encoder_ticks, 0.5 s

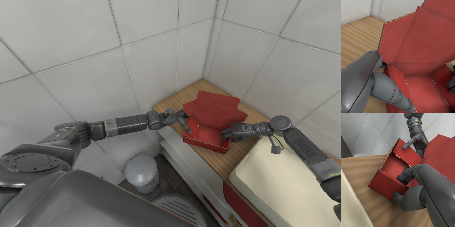R joints 50 34 -61 69 107 -66 -80, 476 -122 843, -2 21 -98, -7 98 21, 13, tips 16 45 121, 23 73 125, 6 73 125, -10 43 57, -22 42 52. L joints 34 43 -64 92 47 -12 73, 496 81 858, 7 -84 -54, -100 -9 1, 96, tips 18 10 123, 21 -101 125, 4 -106 125, -12 -107 122, -28 -105 102. Torso joints 362. Base. Head 22 50. Camera 65 29 1449, 59 24 -77, 38 -93 0
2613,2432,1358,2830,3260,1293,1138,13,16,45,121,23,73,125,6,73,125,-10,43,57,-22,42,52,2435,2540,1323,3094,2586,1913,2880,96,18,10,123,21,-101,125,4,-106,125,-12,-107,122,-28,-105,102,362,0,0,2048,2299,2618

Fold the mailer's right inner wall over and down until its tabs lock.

2603,2435,1370,2800,3325,1285,1076,1,19,66,111,22,59,122,5,62,121,-10,43,57,-22,42,51,2435,2537,1323,3091,2580,1909,2877,83,13,8,123,20,-91,128,4,-106,125,-12,-107,122,-28,-105,102,361,0,0,2048,2300,2618
